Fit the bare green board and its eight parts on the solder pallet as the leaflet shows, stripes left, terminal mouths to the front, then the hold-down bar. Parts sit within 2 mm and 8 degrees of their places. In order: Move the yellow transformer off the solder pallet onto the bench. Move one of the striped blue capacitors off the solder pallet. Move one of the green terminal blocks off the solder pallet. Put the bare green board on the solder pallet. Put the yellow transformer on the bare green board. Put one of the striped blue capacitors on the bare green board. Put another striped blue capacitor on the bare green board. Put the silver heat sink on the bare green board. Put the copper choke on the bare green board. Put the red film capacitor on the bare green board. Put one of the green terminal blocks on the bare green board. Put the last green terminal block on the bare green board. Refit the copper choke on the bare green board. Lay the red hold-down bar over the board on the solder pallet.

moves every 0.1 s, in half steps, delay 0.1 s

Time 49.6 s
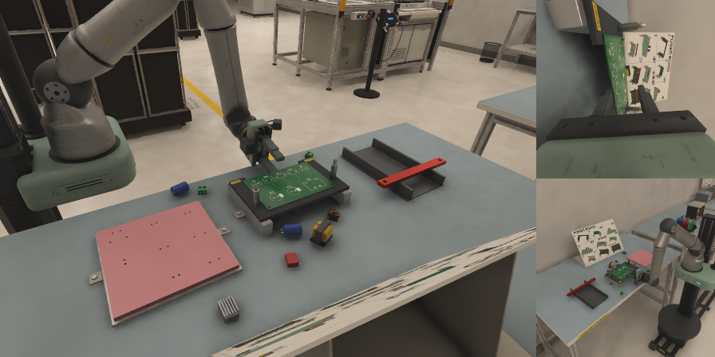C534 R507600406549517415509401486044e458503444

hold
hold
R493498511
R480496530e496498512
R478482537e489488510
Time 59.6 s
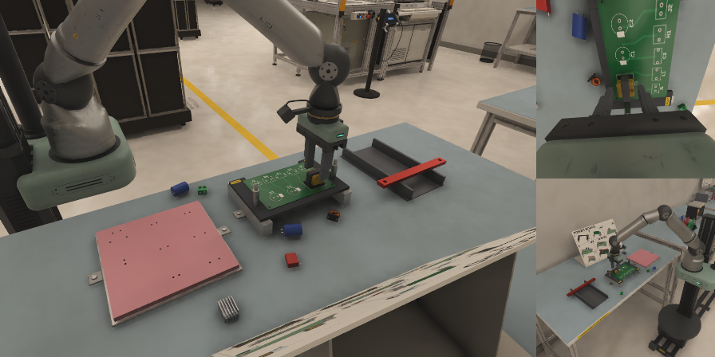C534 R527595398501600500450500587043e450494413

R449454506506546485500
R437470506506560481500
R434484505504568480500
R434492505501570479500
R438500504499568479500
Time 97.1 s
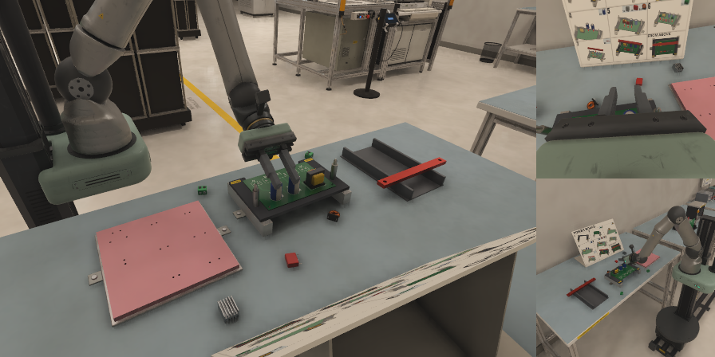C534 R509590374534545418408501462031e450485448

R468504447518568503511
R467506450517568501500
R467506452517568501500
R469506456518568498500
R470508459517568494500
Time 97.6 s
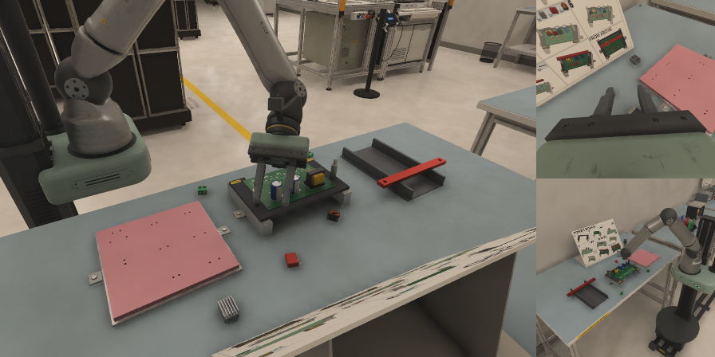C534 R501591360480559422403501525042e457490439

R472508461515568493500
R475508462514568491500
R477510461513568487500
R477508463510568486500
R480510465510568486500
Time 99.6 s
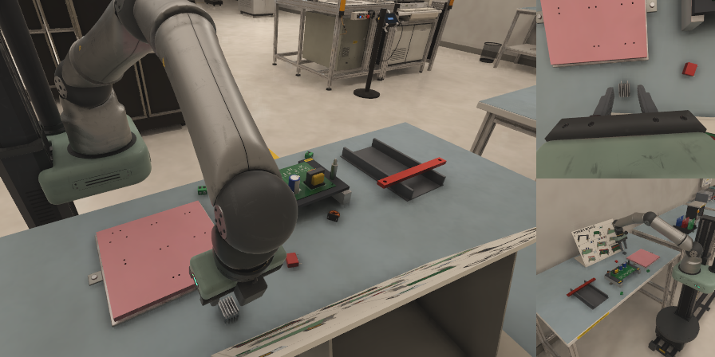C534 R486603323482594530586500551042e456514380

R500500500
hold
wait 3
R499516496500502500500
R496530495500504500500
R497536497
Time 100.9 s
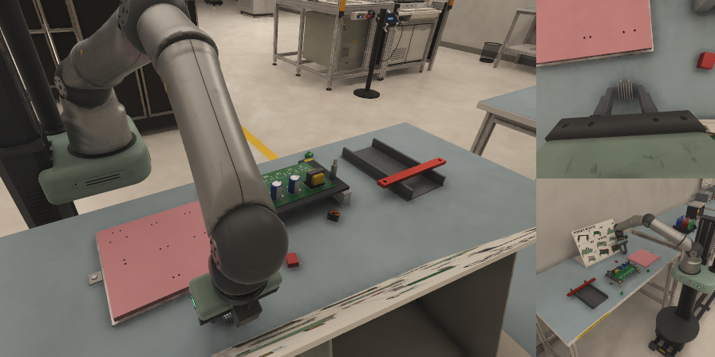C534 R485613322484594530588500548042e457519377

R500500500500500500475
hold
hold
hold
R500496500
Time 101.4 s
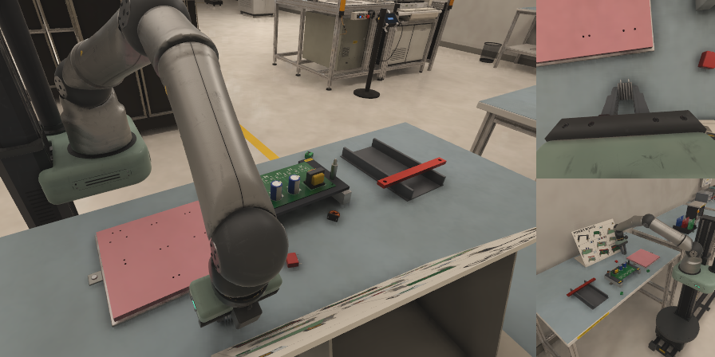C534 R485614322484594530588500548023e457519377

R500476500
R500454500
R500452500
R500464500
R500480500
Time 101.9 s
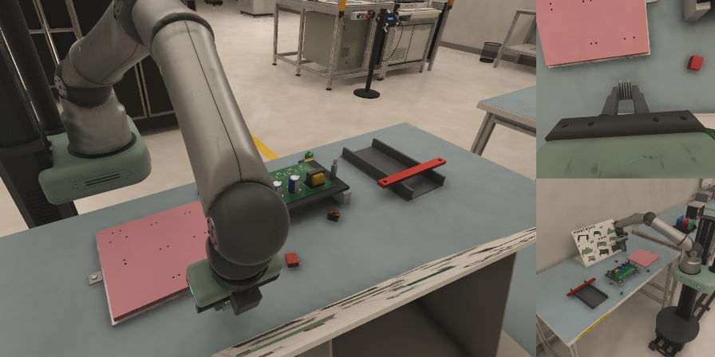C534 R485605322484594530588500548023e456515379

hold
hold
R504482520494500496500
R508464544484500490500
R514448569472498486500
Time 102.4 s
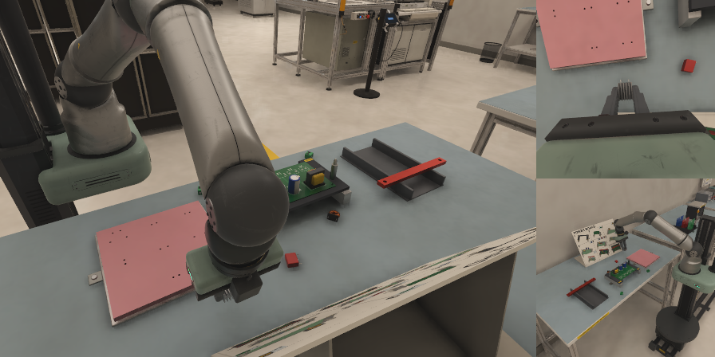C534 R486601325486595527588500548023e455512381

R518446587462498481500
R520448599455498477500
R521454601451498474500
R519466590456498475500
R516474581459500478500e435446591
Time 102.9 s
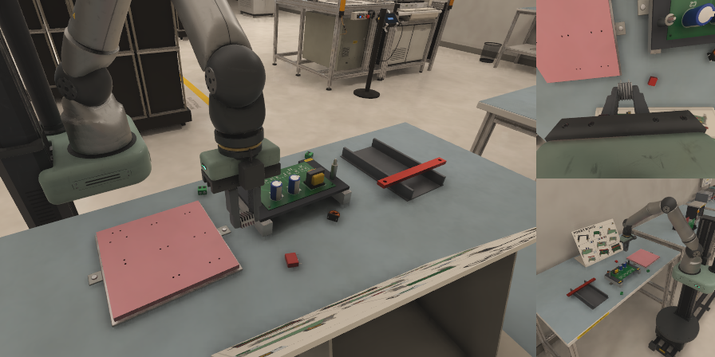C534 R491588350506599488587500549023e444482414

R515478571462500481500
R514484561469498483500
R513492553474498485500
R511494547474500485500
R512492549474500485500
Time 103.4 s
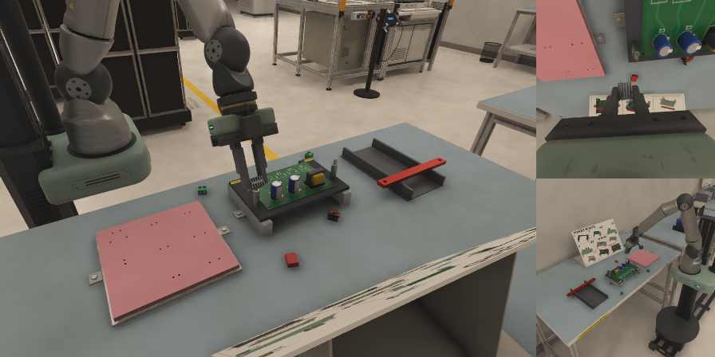C534 R495584367523588459587500550023e431473436

R511494551474498485500
R514500554472498484500
R513502559469500483500
R513500559467500483500
R513508559467498482500
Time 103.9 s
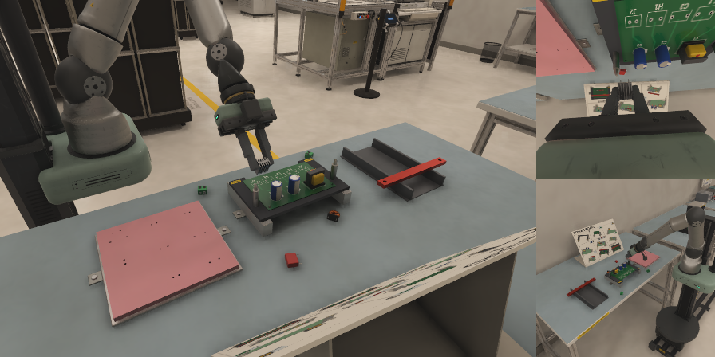C534 R498583382535570438587501550023e434482469

R514522561466498480500
R512530563466498480500e489672657
R510540556468498481500e479676629
R505552540474500485500
R504550524482500491500
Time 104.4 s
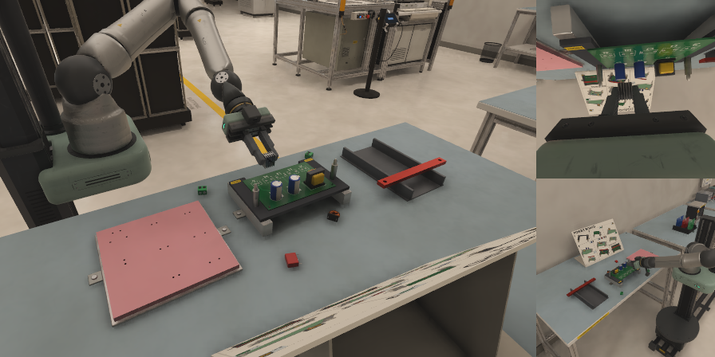C534 R501590397547541421586500551023e433522511

R502538512492500494500
R501522504
hold
hold
hold
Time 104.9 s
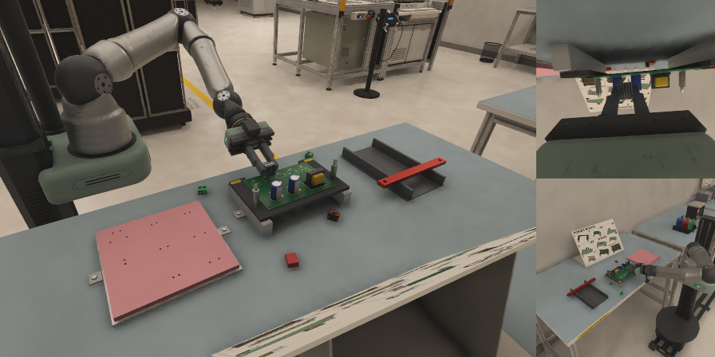C534 R502597400548534419586500551023e431542519

R500500500498500501500
hold
hold
hold
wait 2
R500506500502500499500
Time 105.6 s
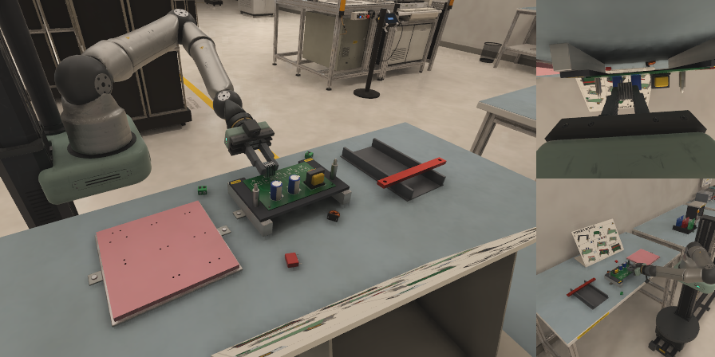C534 R502597400548534419586501551023e431543519

R502510499
R502512499501500497500
R500512500
R500512500
R500500500
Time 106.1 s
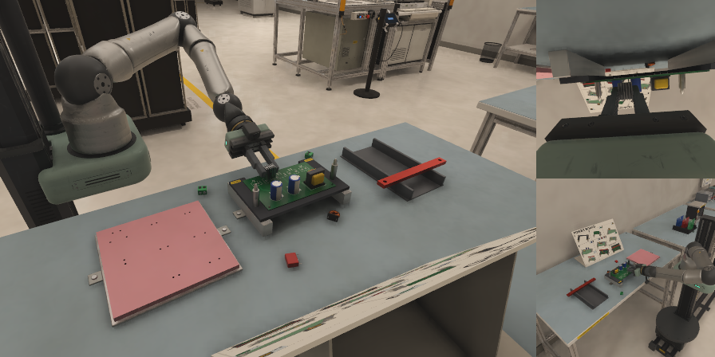C534 R502599400549533419586499551023e431544519

hold
hold
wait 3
R498500501
R496502501
R496504499
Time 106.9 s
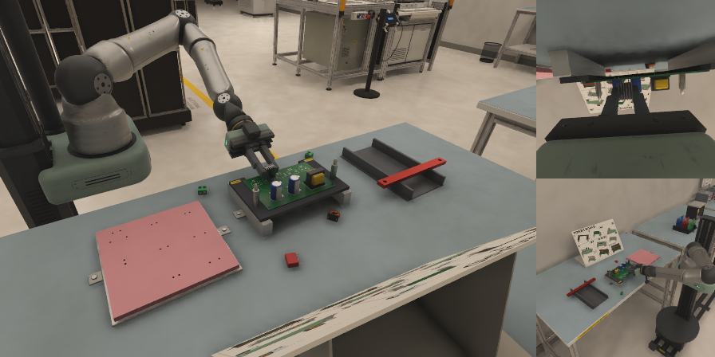C534 R502599400548534419586499551023e431543519

hold
R499504496501500502500
R501504496
R503504495
R506502498
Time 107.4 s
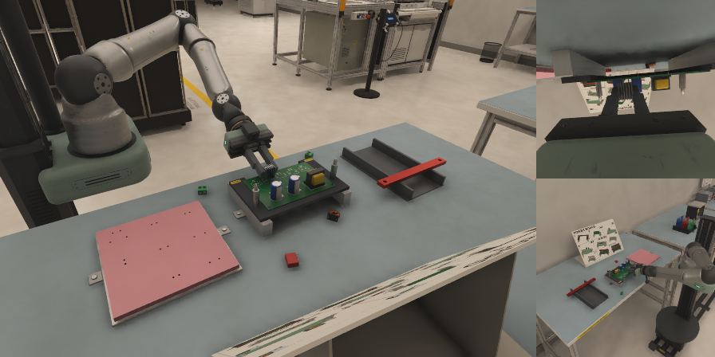C534 R501599400549534419586499551023e431543519

R505500503
R504500505
R500500506
R497500505
hold
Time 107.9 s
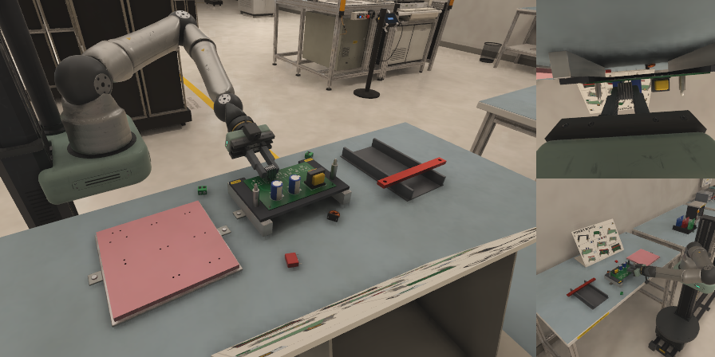C534 R502599400548534419586500551023e431544519

R495500504
hold
R496502501
R498506501
R500508500
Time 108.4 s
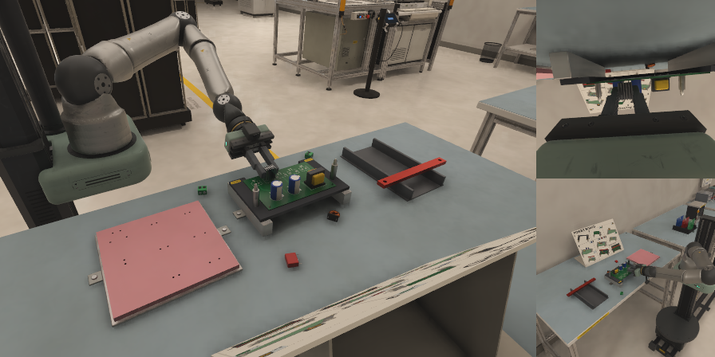C534 R502600400549534419586499551023e431544519

R500506500
R498504501
hold
hold
R500500500500500500500
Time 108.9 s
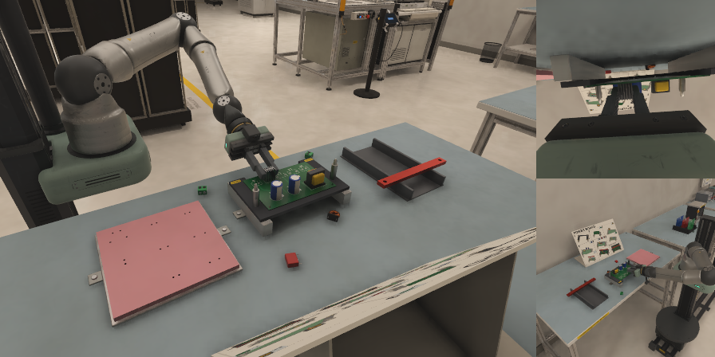C534 R502600400549534419586499551023e432545519

hold
hold
hold
R500500500500500500512
hold
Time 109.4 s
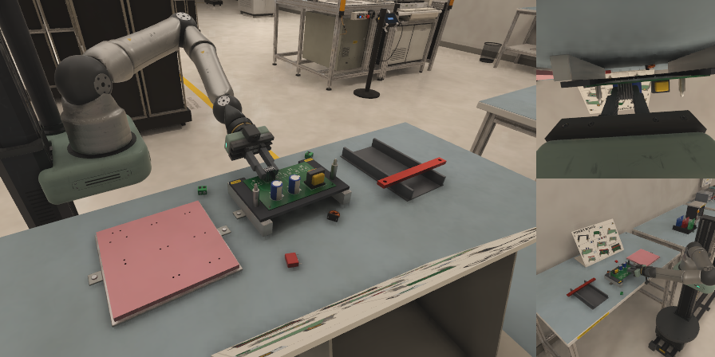C534 R502600400549534419586499551023e432545519

hold
hold
R500496500
R500478500
R499460498503502501500
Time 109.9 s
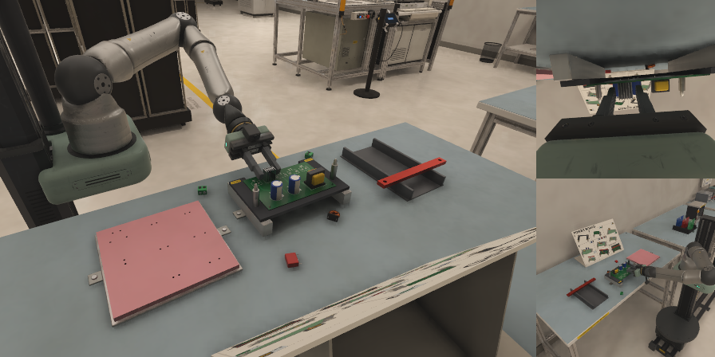C534 R502600400549534419586499551035e432545519

R510454491513508506500
R523458482523516511500
R535470474535526518500
R542480469547534520497
R544488467554536518500
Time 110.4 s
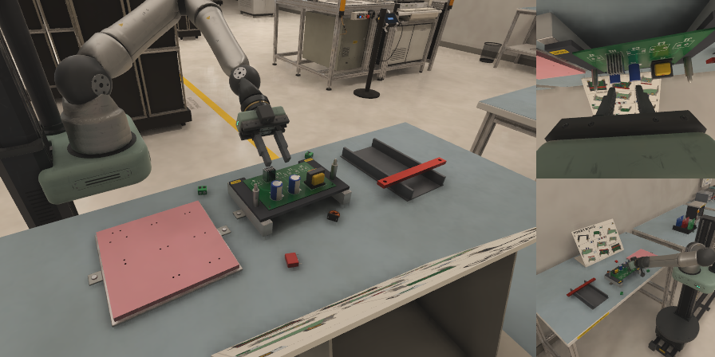C534 R507589396532555423593499537035e437521508

R543492471556536515500
R541494476556536511500
R541498478557536506500
R542504480559536501500
R545508483559536500500
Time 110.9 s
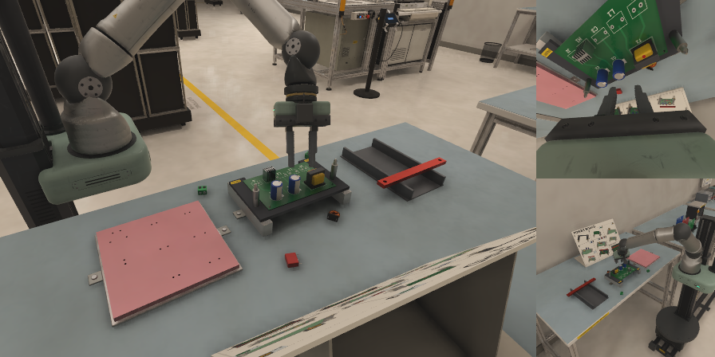C534 R519588388502590456600499503032e455500473

R546512485559536495500
R547520484558536491500
R547530484557536488500
R546542487556534484500
R539550489547530482500
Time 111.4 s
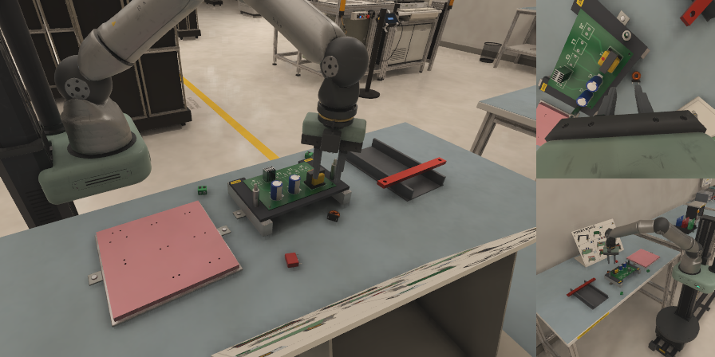C534 R532592383503600508595500469032e468502440

R529556492535524484500
R518550498522514491500
R508538499511508494500
R503522501
hold
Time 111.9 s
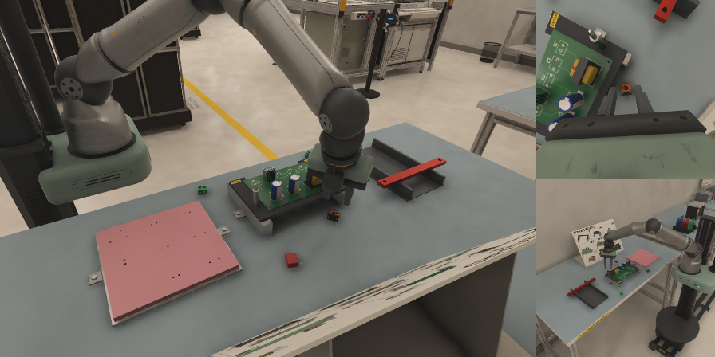C534 R537603382516594530589500454032e472509424

hold
hold
hold
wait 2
R499524498502500499506
R499546496
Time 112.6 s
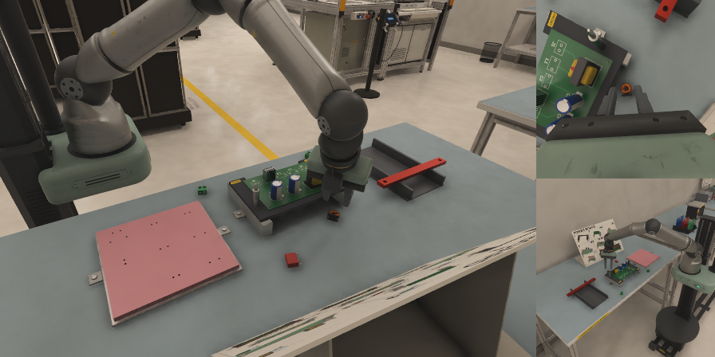C534 R538604382516594530589499454034e472509424

R499550496501500502500e517530494
R499538498e515524499
R500520500e506512500
hold
hold
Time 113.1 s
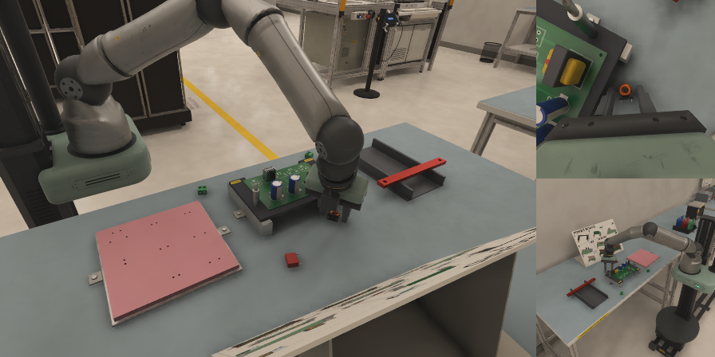C534 R537614381515594531589500454038e476515422

hold
R500500500500500500481
hold
hold
hold
R500486500
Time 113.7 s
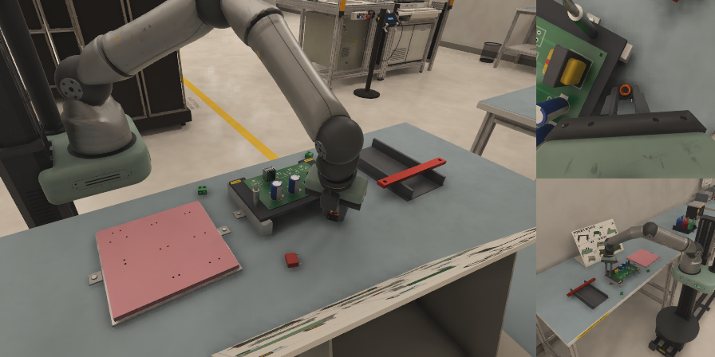C534 R537614381515594530589500454025e475515422

R500464500
R500452500
R500458500
R500472500
R500488500
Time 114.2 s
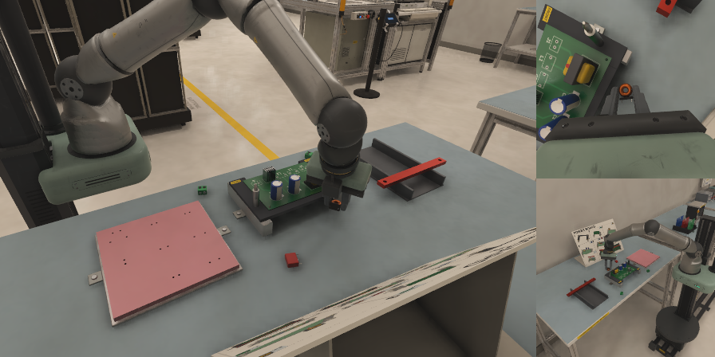C534 R537605381515594530589500454025e473511423

hold
hold
R501498497500480500500
R503498495500460500500
R501500491500446500500
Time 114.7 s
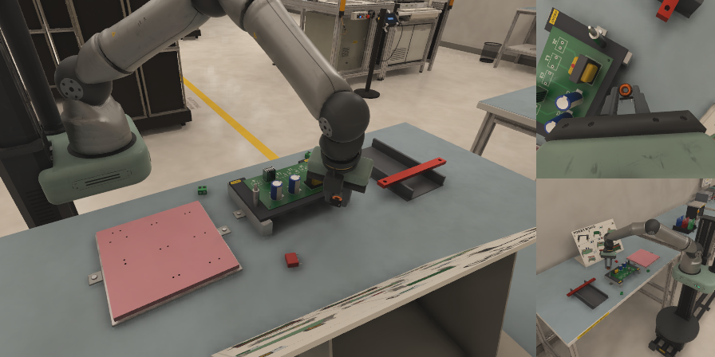C534 R537603381514594531591500460025e473510422

R501502491502436499500
R503504491502430499500
R501506491500430500500e518544477
R501506491500430500500e518544484
R501506489500432500500
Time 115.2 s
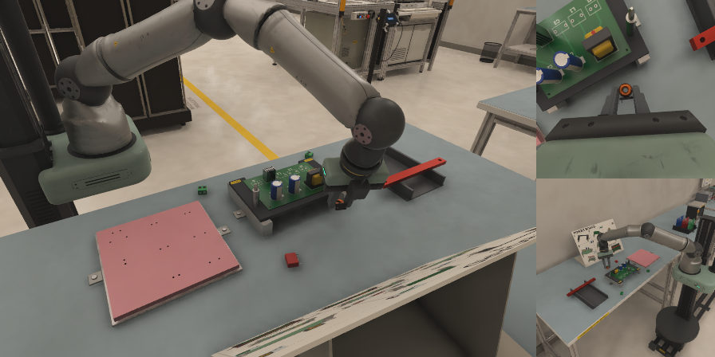C534 R538604379494594534598500519025e477520415

R502506487500432500500
R503506489500430500500
R503508489500430500500
R502508487500430500500
R504508486500430500500
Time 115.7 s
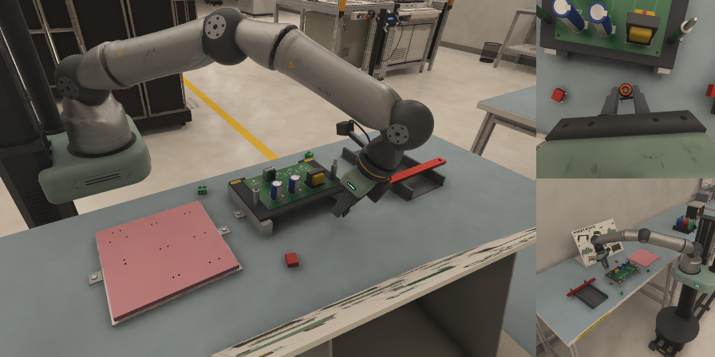C534 R538606375474594523566500575025e480530411

R504508486500430500500
R504508488500430500500
R506508487499432498500
R506510487499436498500
R505508490498444501500
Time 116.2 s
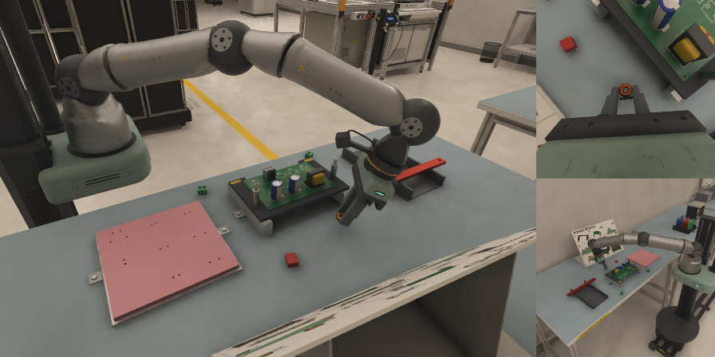C534 R540608372466594502505499600025e482535413

R504506492498458501500
R503504495500470500500e502496518
R501504496500484500500
hold
hold
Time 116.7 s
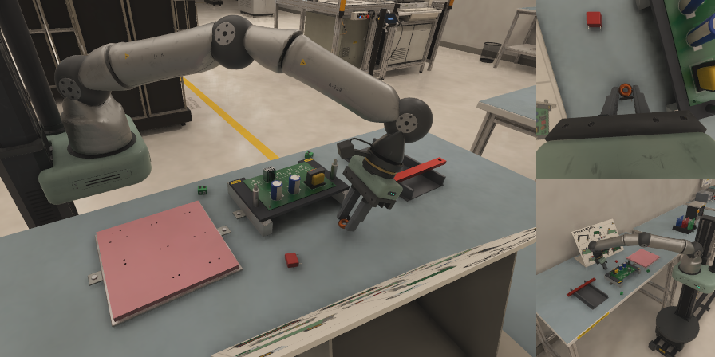C534 R540610370467594490470500595025e482533417

hold
R500502500
R500506500
R500508500
R500510500
R500510500
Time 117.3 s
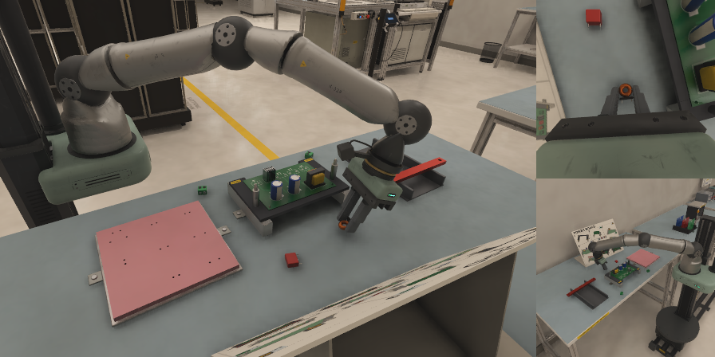C534 R541611370467594489470500595025e482534417

R500510500500502500500
R501510502
R501510502
R500508500
hold
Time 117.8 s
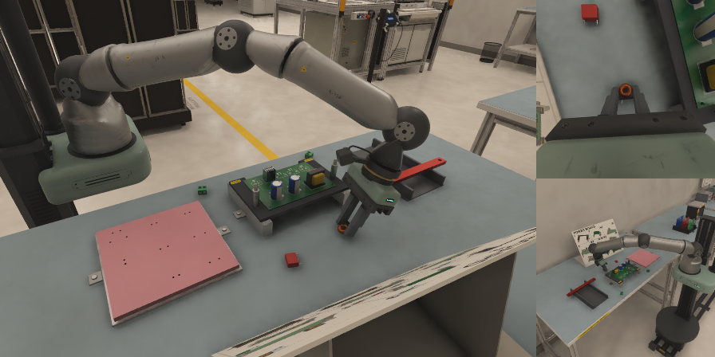C534 R541614370467594490470500596025e483535417

hold
R500500500
hold
hold
hold
R500500500500500500513
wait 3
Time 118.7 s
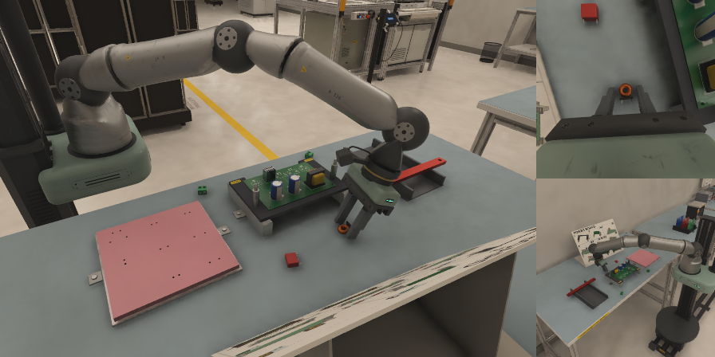C534 R541614370467594490470500596038e483535417

R500492500
R500472500
R500458500503500495500
R500462500505500484500
R500472500511500469507
R501484502516498453500
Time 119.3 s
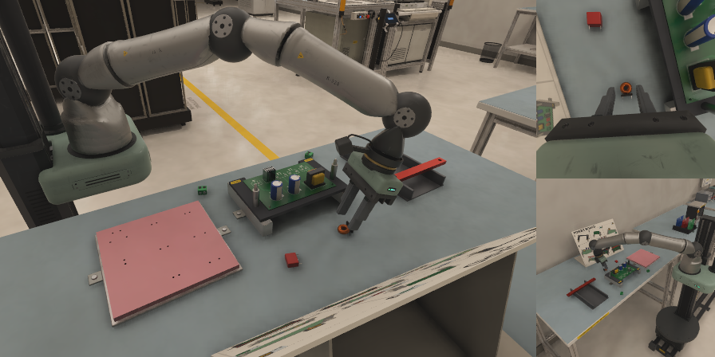C534 R541607370473596491470500596038e481528418

R502490499519498441500
R503492501519500441500
R503494501515500451500
R502496499511500463500
R502496499506500475500
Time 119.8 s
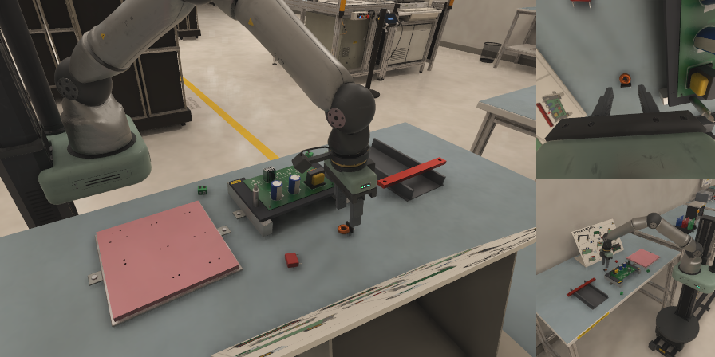C534 R541604370520598507469500595045e465503413

hold
R500500500501500497500
hold
hold
hold
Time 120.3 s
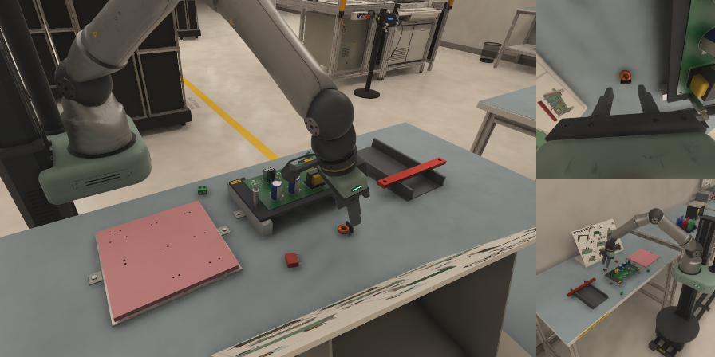C534 R541603370532594510469501595045e461499409

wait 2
R501524502502496499500
R501548502502494499500
R502552499
R501538502500498500500e515520495
R500520500
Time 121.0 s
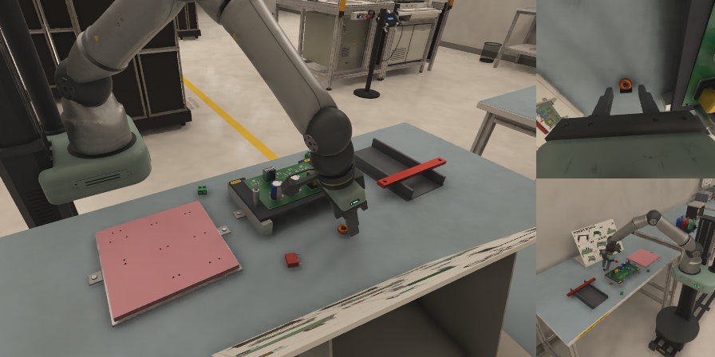C534 R542611370531594511467500594045e464503406

hold
hold
R500500500500500500475
hold
hold
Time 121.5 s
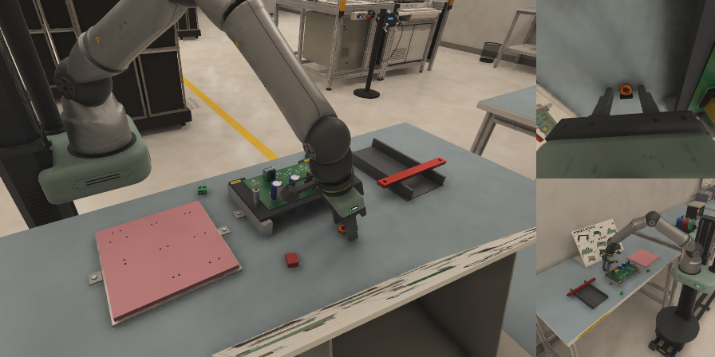C534 R542614370531594511466500594037e465504406

hold
R500496500
R500476500
R500454500
R500452500
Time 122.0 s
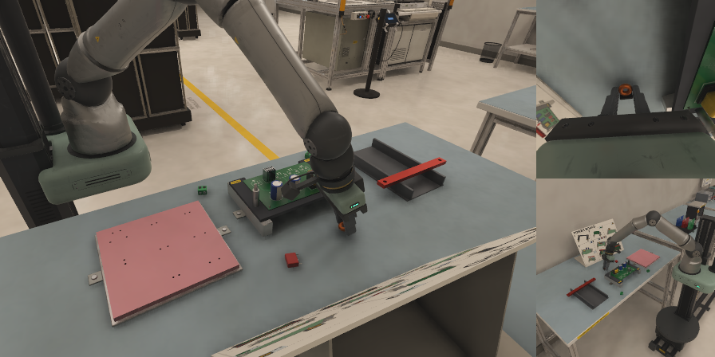C534 R542610370531594511466500594025e464503407

R500464500
R501480502
hold
hold
hold
R492480509498494507500
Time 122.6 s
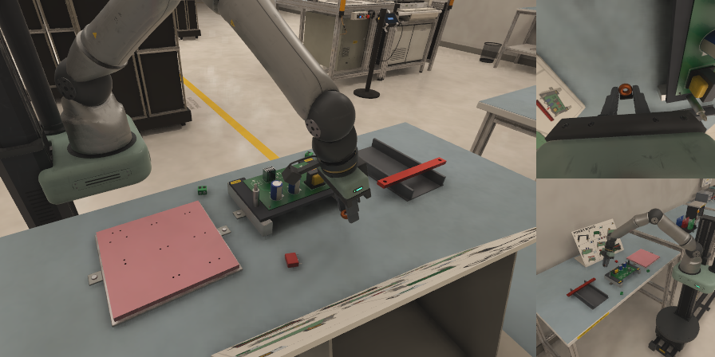C534 R542604370531594511466500594025e462500409

R482458521492484515500
R471448535486470528500
R464450544479458539500
R462458544473452540500
R459468543468452538500
